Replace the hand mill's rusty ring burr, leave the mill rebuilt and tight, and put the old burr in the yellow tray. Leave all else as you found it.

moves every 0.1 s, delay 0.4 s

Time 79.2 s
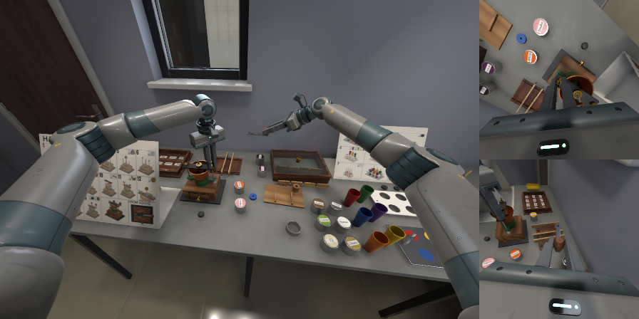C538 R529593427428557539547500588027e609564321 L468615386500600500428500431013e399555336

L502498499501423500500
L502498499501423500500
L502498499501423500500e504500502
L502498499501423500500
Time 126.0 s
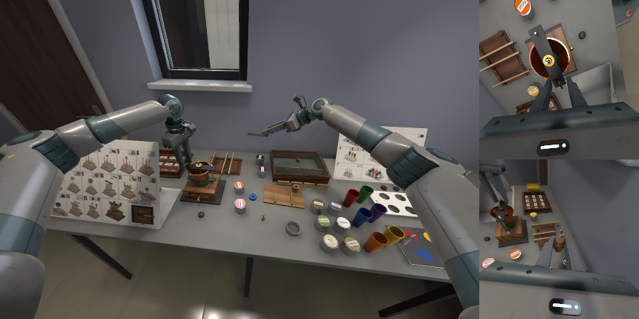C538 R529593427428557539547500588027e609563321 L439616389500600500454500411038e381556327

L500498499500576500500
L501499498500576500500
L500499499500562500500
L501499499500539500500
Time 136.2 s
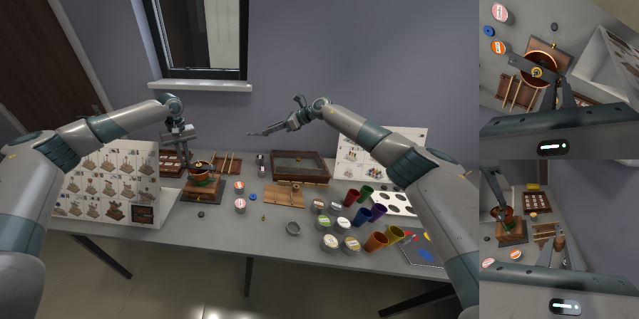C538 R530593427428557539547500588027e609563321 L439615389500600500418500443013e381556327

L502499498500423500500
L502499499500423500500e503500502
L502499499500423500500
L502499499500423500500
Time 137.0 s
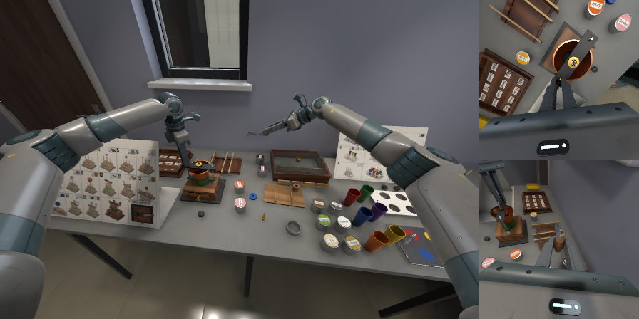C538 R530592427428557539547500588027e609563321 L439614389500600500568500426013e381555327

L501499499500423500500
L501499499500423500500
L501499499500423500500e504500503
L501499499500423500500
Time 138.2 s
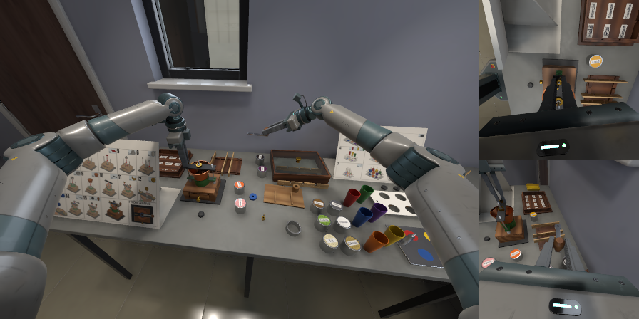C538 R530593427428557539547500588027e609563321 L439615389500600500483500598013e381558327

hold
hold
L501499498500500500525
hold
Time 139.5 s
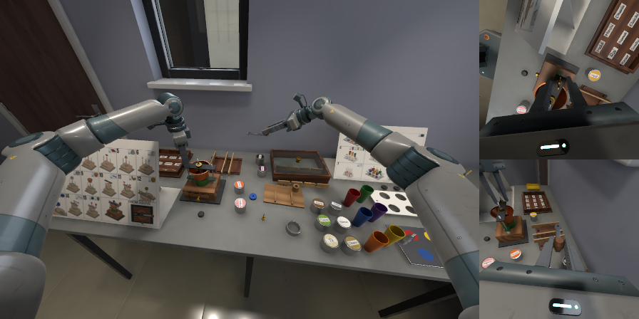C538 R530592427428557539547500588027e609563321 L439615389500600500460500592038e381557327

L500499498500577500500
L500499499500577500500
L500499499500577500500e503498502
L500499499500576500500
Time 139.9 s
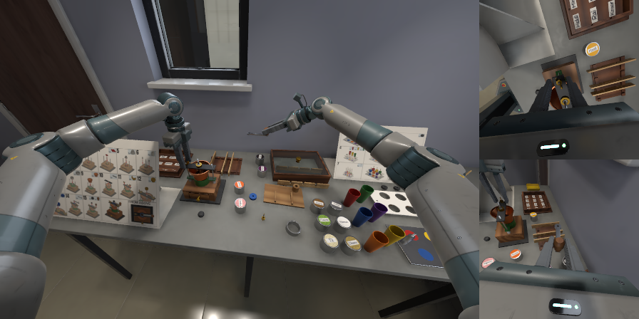C538 R529593427428557539547500588027e609563321 L439615389500600500535500594038e381557327

L501499499500576500500
L501499499500576500500
L501499499500576500500
L500499499500577500500e503499502
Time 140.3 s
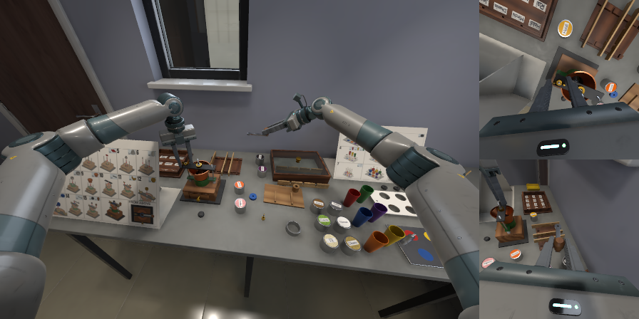C538 R529593427428557539547500588027e609563321 L439615389500600500594500534038e381557327

L500499498500577500500
L500498498500577500500
L500498498500576500500
L500498499500576500500e503499502
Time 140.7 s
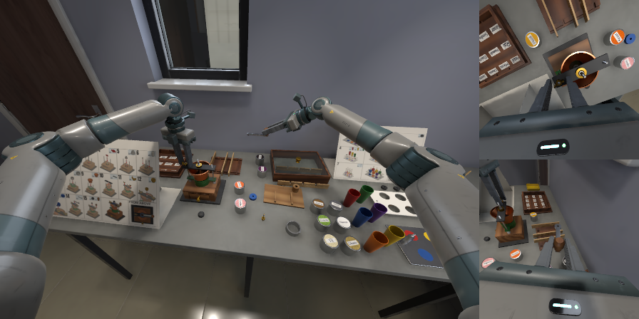C538 R529593427428557539547500588027e609563321 L439615389500600500588500452038e381557327

L501499499500576500500
L501499499500577500500
L501499499500577500500e502499501
L500499499500577499500
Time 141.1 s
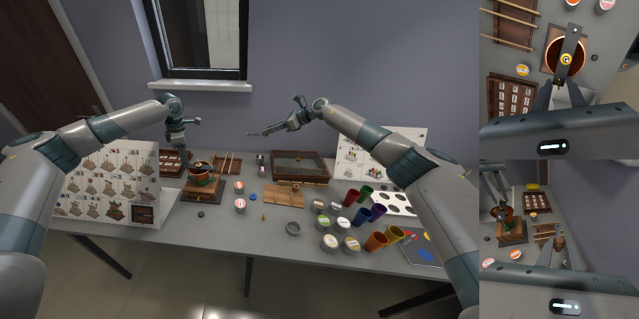C538 R529593427428557539547500588027e609563321 L439615389500600499521499402038e381556327

L500499499500576499500
L500499499500576500500e502500501
L500499498500576500500
L501498499500576500500
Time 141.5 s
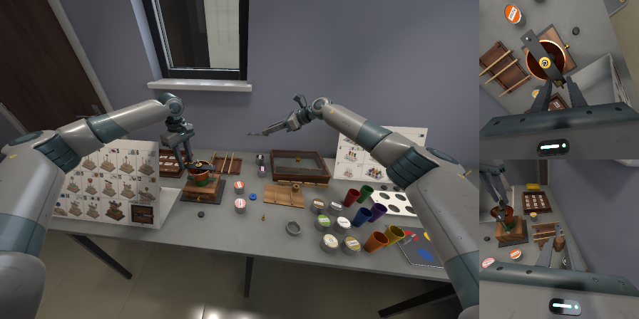C538 R529593427428557539547500588027e609563321 L439615389500600500439499420038e381556327

L501499498500577500500e502498502
L501499499500566500500
L500498499500544500500
L500498499
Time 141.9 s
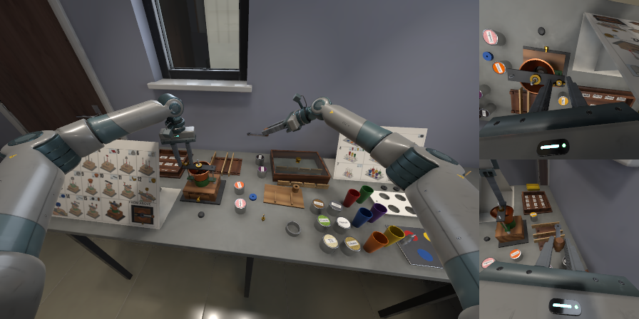C538 R529593427428557539547500588027e609564321 L439615389500600500400500493038e381556327

hold
hold
hold
L500499499500500500462
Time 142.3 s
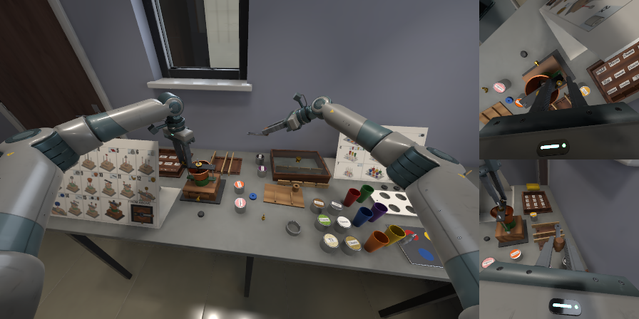C538 R529592427428557539547500588027e609563321 L439614389500600500418500557038e381554327

hold
hold
hold
L501499498501497500500
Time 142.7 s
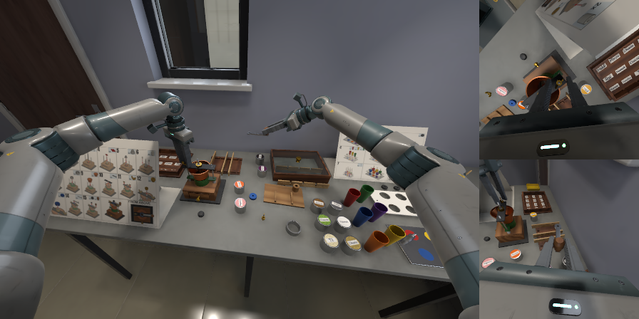C538 R529592427428557539547500588027e609563321 L439614389500600500420500560038e381554327

L501499498501479500500
L501499498500457500500
L501499498500439500500
L501499498501430500500e503502502
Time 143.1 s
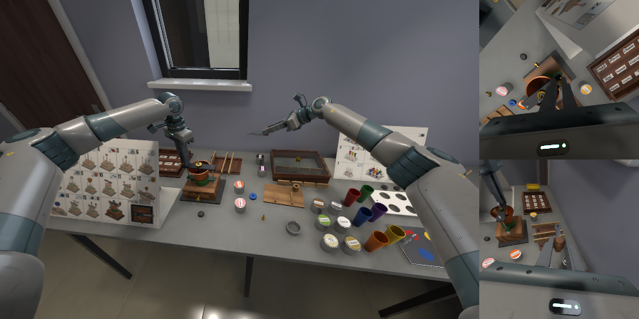C538 R529592427428557539547500588027e609563321 L439614389500600500420500560013e381554327

L501499498501427500500
L501499498501426500500
L501499498500426500500e503501502
L501499498500426500500
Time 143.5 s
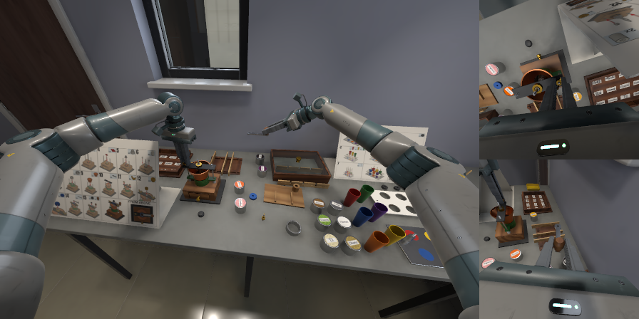C538 R529592427428557539547500588027e609563321 L439614389500600500401500517013e381555327

L501499498500426500500
L501499498500426500500e504501503
L501499498500426500500
L501499498500426500500
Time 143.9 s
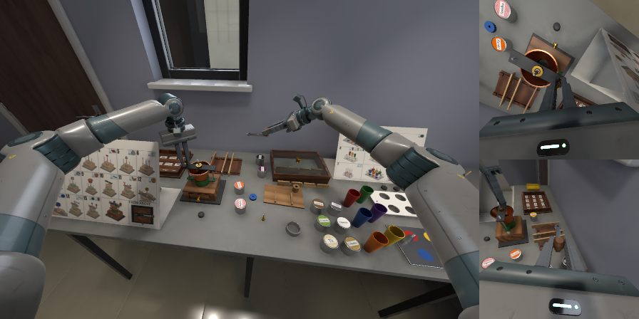C538 R529593427428557539547500588027e609563321 L439615389500600500421500439013e381556327

L501499498500426500500e503501502
L501499498500426500500
L501499498500426500500
L500499499500426500500e504501503
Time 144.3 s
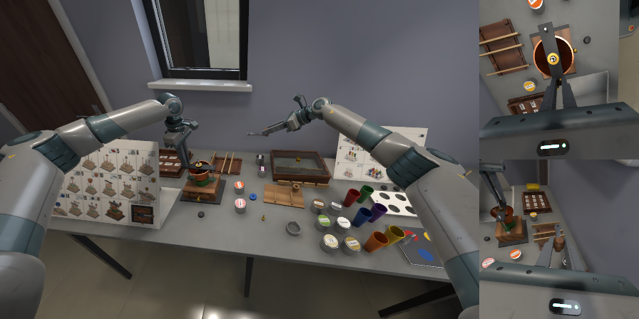C538 R530593427428557539547500588027e609563321 L439615389500600500491500400013e381556327

L500499499500426500500
L501499499500426500500
L500499499500426500500
L501499499500429500500e503499502
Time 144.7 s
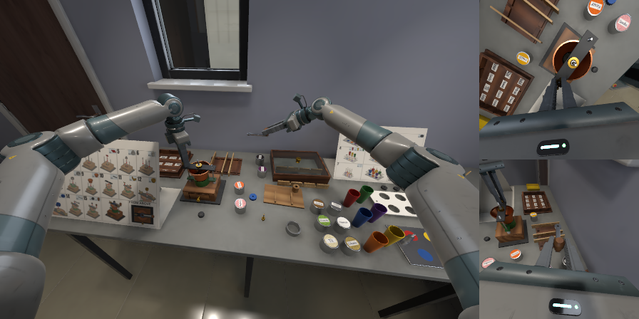C538 R529593427428557539547500588027e609563321 L439615389500600500567500426013e381557327

L500497499500447500500
L500495499500469500500
hold
hold
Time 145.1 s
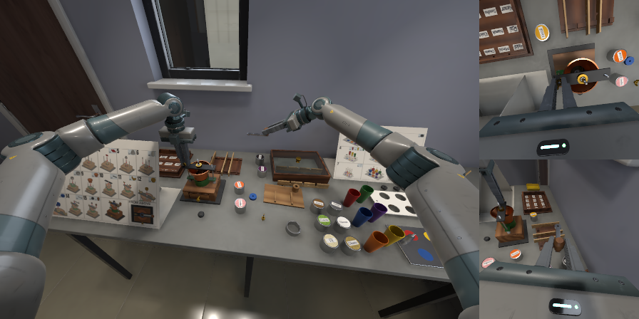C538 R529593427428557539547500588027e609563321 L439615389500600500600500500013e381557327

L501498498
hold
hold
hold
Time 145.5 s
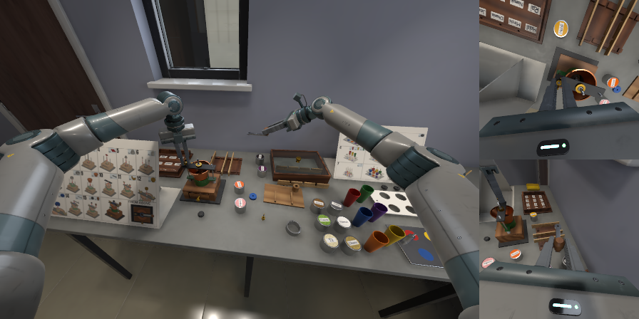C538 R529592427428557539547500588027e609563321 L439613389500600500594500535013e381555327

L500488499
L500477499
L500459499
L502448495
L508449481500502500500
L515458463500503500500e495476495
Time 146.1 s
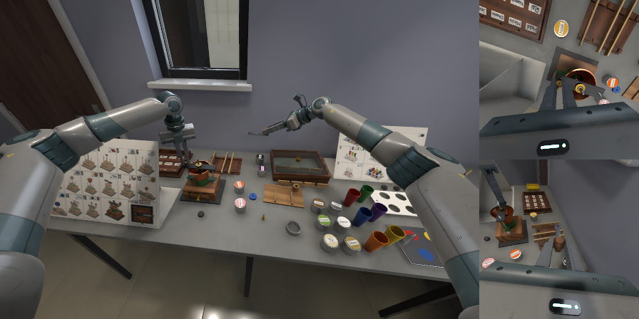C538 R529592427428557539547500588027e609563321 L439613389500600500593500536013e381555327

L520473448500505501500e491477492
L523484439499505500500e488482490
L524492434499505500500
L525498433499505500500
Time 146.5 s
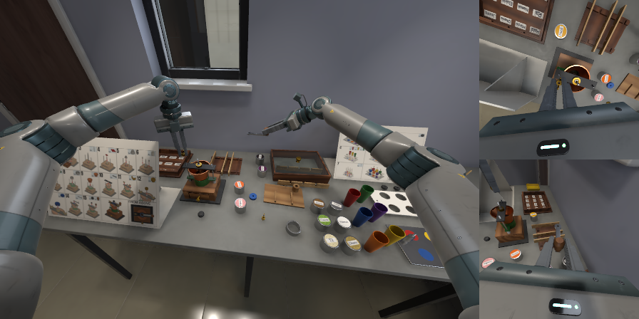C538 R529592427428557539547500588027e609563321 L439599388501600500594499535013e382549327

L525505434499505500500
L525514435498505500500
L523527440498505499500
L521539446498505499500
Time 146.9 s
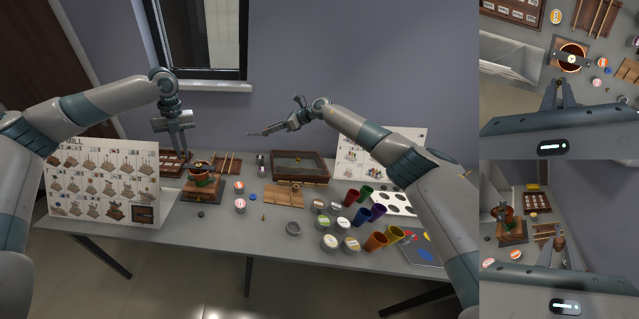C538 R529593427428557539547500588027e609563321 L446592371500600501595500530013e377543324

L517550455499505499500
L514558463499505500500e503529504
L510562472499505500500
L508565478500505499500
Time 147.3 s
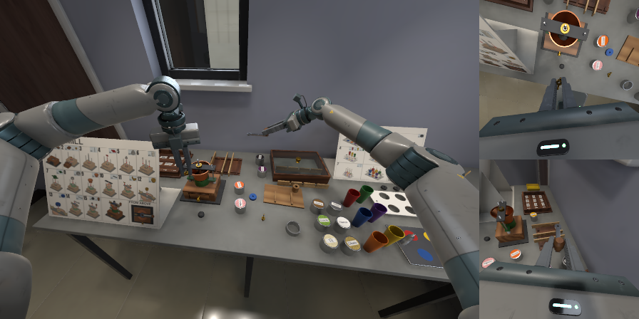C538 R529593427428557539547500588027e609563321 L454596351499600501597500525013e376544323

L506567484500505499500
L505568488500505499500
L503568492500505500500e502548496
L502567494500505500500e503545495
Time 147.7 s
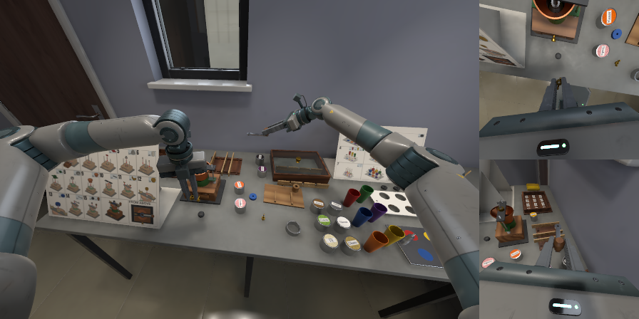C538 R529593427428557539547500588027e609563321 L459613338499600500598501520013e376552324

L501563496
L500555497501502500500
L500541498
L500527499
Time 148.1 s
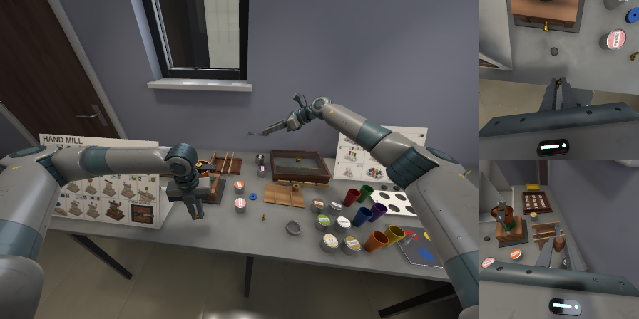C538 R529592427428557539547500588027e609563321 L461635334500600499599500514013e377566323

L500515499
L500507499500500500527
hold
hold
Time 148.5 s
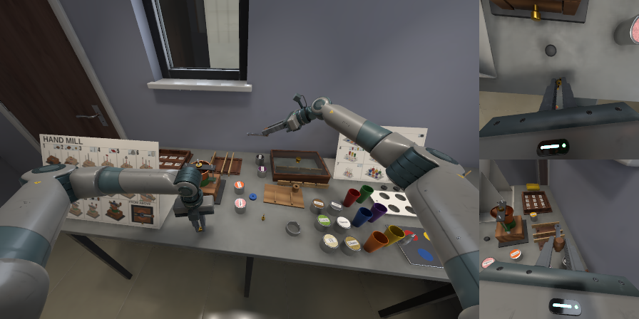C538 R529593427428557539547500588027e609563321 L461655333500600499599500511013e378578321

L501499499
hold
hold
L500490499
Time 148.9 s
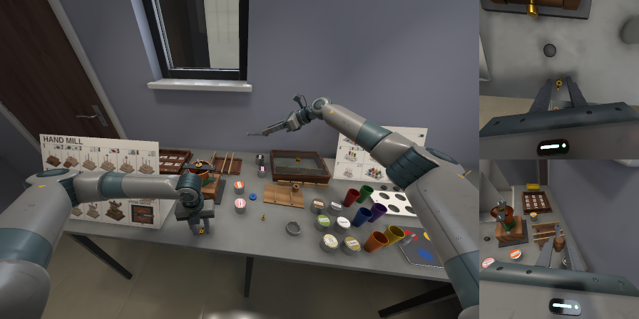C538 R530593427428557539547500588027e609563321 L461659333500600500599500511040e378580321

L500479499
L500468499
L500460499500502500500
L500450500500512500500e498469506
L500440501500524500503
L500434503500533500500
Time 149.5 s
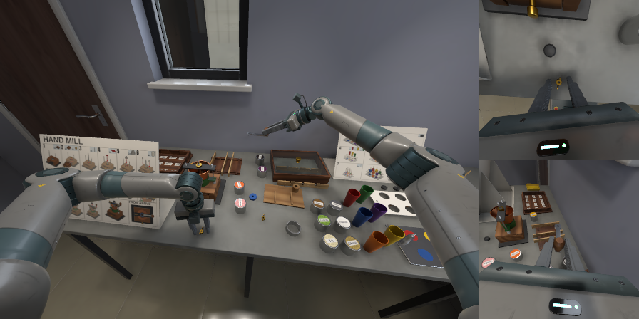C538 R529593427428557539547500588027e609563321 L461656333500600500599500511040e378579321

L499432505500537500504
L499432509500538500500
L498433514500538500504
L497436521500538501500
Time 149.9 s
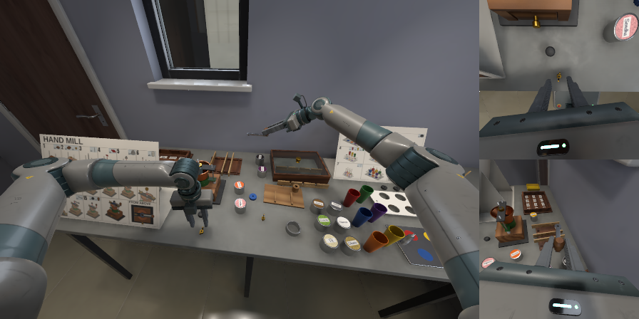C538 R529593427428557539547500588027e609563321 L461642334500600500600500500043e377571323

L496440529500538501503
L495447538500538501500
L494456547500538500500
L493469555500538500500e513487508
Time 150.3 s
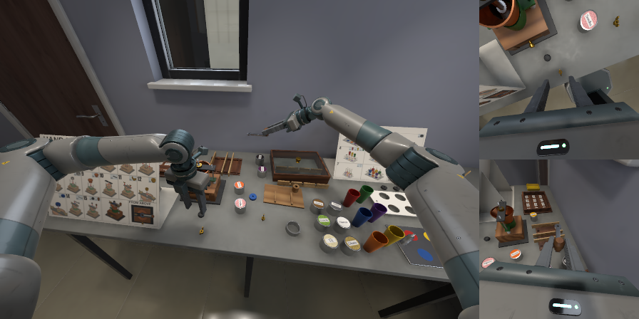C538 R529593427428557539547500588027e609563321 L460620337501600500591500460051e377558324

L492481561500539500500e516492510
L491491565501539501500
L491499566501538501500
L492504564501537500500
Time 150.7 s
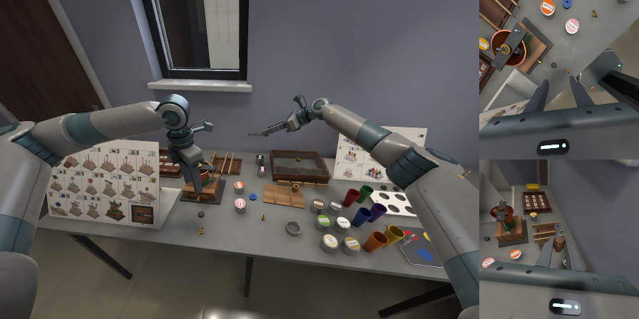C538 R529593427428557539547500588027e609563321 L459602348500600500566500425054e378549325

L492509559501534500500
L494512545502528500500
L496513530502520501500
L497511517502513501500
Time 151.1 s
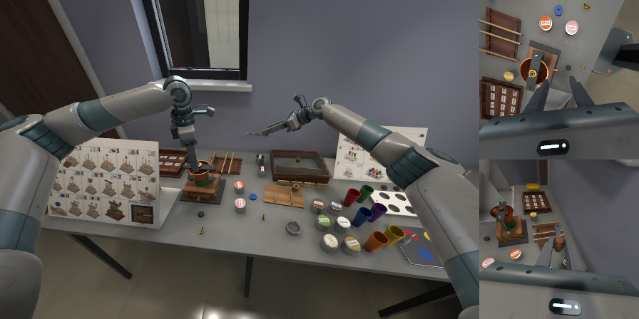C538 R529593427428557539547500588027e609563321 L456597369500600499529499404054e384547328

L498508509502508501500
L499504504501504500500
L500502501
hold
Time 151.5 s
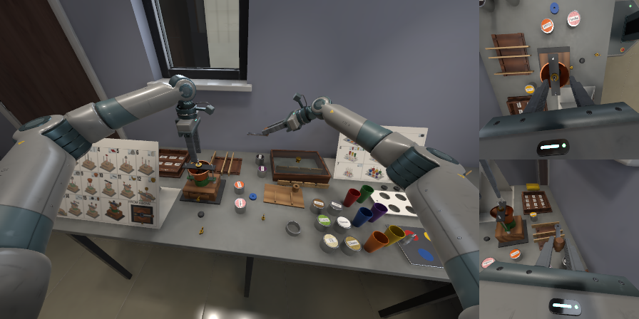C538 R529593427428557539547500588027e609563321 L454600385501600499496499400054e389549332

hold
hold
L500511499
L500523499
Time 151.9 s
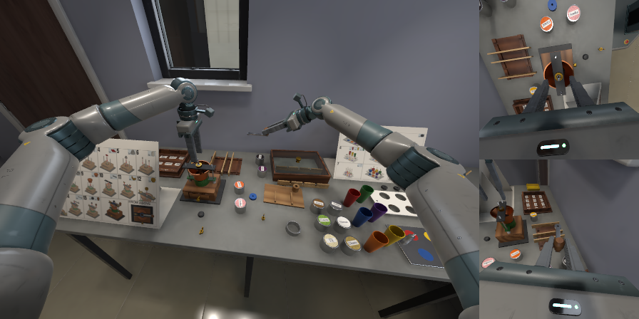C538 R530593427428557539547500588027e609563321 L454603388500600499489499401054e390550332

L499533499e500516500
L500535499
L500529499
L500521499
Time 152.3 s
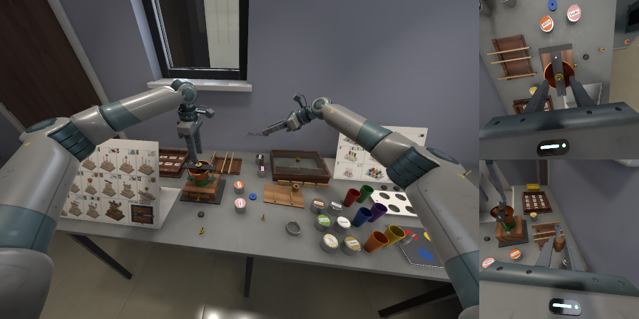C538 R529593427428557539547500588027e609563321 L454604388500600500489500401054e390550332

hold
L500505498
hold
hold
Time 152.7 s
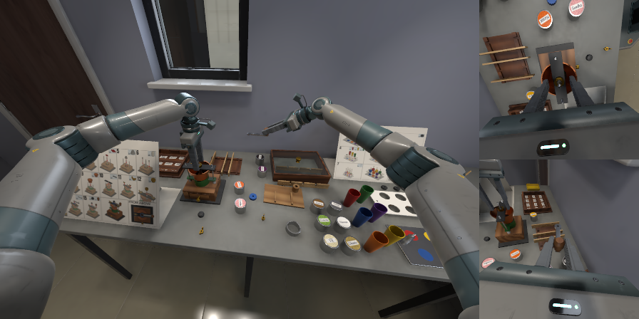C538 R529593427428557539547500588027e609563321 L454615388500600500489500401054e390555332

hold
L500499499500500500460
L500499499500500500460
L500499499500500500460
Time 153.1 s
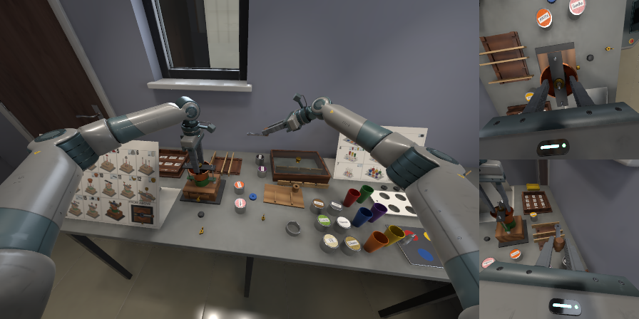C538 R529593427428557539547500588027e609563321 L454618388500600500489500401054e389557332

L500499499500500500490
L500499499500500500490
L500499499500500500490
hold
hold
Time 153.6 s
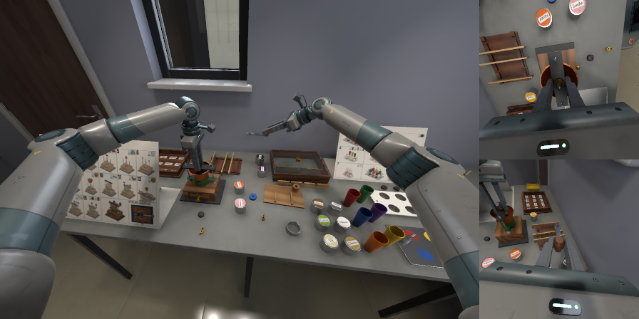C538 R529593427428557539547500588027e609563321 L453618388500600499489500401032e389557332

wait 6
L500493499
L500487498
L500478499
L500472498
L500467498
L500464498
L500463499
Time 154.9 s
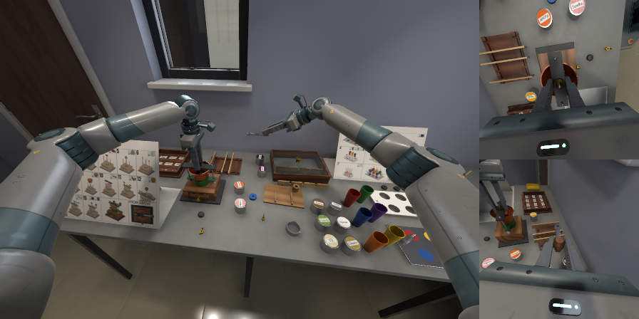C538 R529593427428557539547500588027e609563321 L453616388500600499489499401032e389557332

L502463497e506480502
L510465484
L521468470
L530476455e504478500
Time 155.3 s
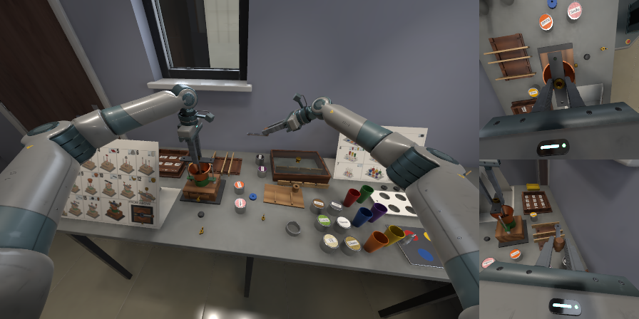C538 R529593427428557539547500588027e609563321 L453606388500600500489500401032e390552332

L536484446e504480500
L539492441500500500500e508483502
L540500439
L538512442
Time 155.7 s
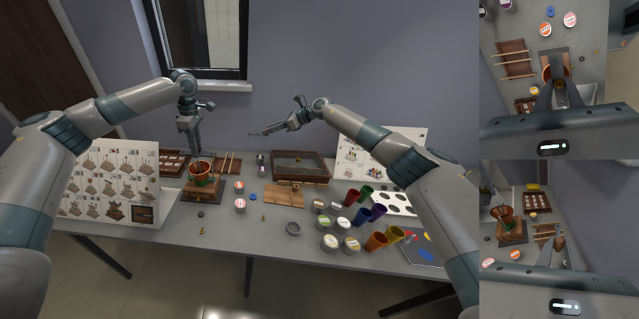C538 R529593427428557539547500588027e609563321 L457595382500600500489500401032e390546332

L535523447
L529533455
L523539464
L517541473
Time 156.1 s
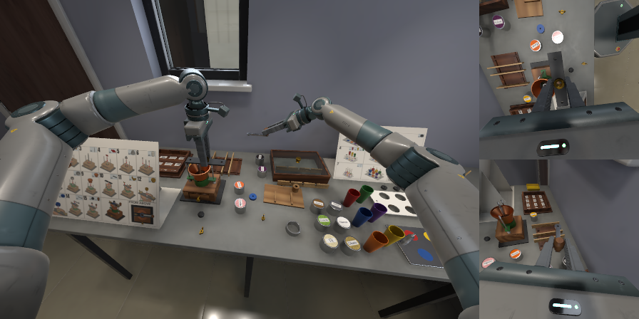C538 R529593427428557539547500588027e609563321 L469593365500600501489501401032e392540332

L513542479
L509542484e507525504
L507542487e505523503
L506542490
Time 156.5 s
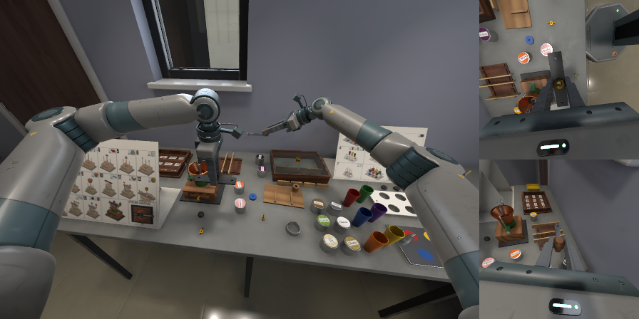C538 R529593427428557539547500588027e609563321 L479604351500600500489500401032e396544335

L505542492
L504542493
L503541494e502534499
L502541495
